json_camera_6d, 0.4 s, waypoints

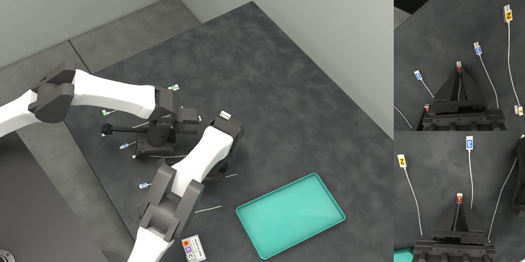R -42 140 1132, -31 52 80, -17 -86 49, 10. L -168 68 1168, -20 53 83, -14 -85 51, 9. Camera 1063, 4 -50 -86
{"right": {"position": [-0.042, 0.140, 1.132], "rotation": [-0.935, -0.020, -0.355, -0.167, -0.856, 0.489], "gripper": 0.010}, "left": {"position": [-0.168, 0.068, 1.168], "rotation": [-0.971, 0.017, -0.240, -0.140, -0.850, 0.508], "gripper": 0.009}}

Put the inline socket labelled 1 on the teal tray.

{"right": {"position": [-0.044, 0.093, 1.056], "rotation": [-0.942, -0.115, -0.316, -0.007, -0.933, 0.361], "gripper": 0.000}, "left": {"position": [-0.127, 0.026, 1.095], "rotation": [-0.864, 0.349, -0.363, -0.503, -0.604, 0.618], "gripper": 0.000}}
